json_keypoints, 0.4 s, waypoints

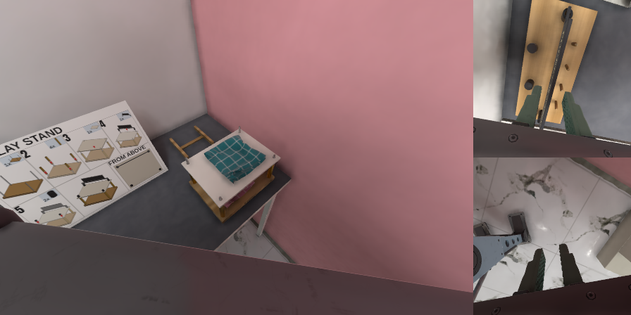R 62 -319 503, 0 0 -100, -1 -100 0, 22. L 152 826 930, 0 0 -100, -64 -77 0, 32. Base. Head 8 50. Camera 144 11 1389, 64 9 -77, 14 -99 0
{"right": {"points": [61.9, -318.6, 622.6, 62.1, -297.8, 502.6, 61.4, -339.9, 502.7]}, "left": {"points": [151.0, 825.7, 1050.3, 135.1, 805.9, 930.2, 168.0, 845.6, 930.4]}, "base": [0.0, 0.0, 0.000], "head": [0.139, 0.872]}

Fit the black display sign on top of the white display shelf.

{"right": {"points": [61.7, -318.4, 622.8, 61.9, -297.6, 502.8, 61.3, -339.7, 502.9]}, "left": {"points": [149.3, 826.4, 998.6, 133.8, 806.8, 878.5, 166.7, 846.4, 878.8]}, "base": [0.0, 0.1, 0.000], "head": [0.139, 0.870]}
